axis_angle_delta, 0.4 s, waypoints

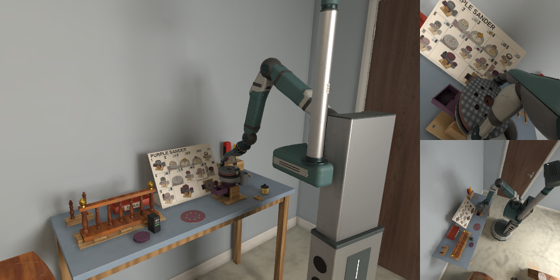R 535 157 167, 1 9 -100, 99 17 2, 96, tips 17 -21 119, 22 112 121, 4 111 123. Base. Camera -699 892 684, 87 -43 -23, -45 -90 0

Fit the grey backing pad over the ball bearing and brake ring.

position: -0.1 0.0 -0.2; rotation: 0.44 0.89 0.09 0.1; thumb: -0.2 0.5 0.1; index: -0.2 -0.8 0.3; middle: 0.1 -0.4 0.0
base: 0.0 0.0 0.0
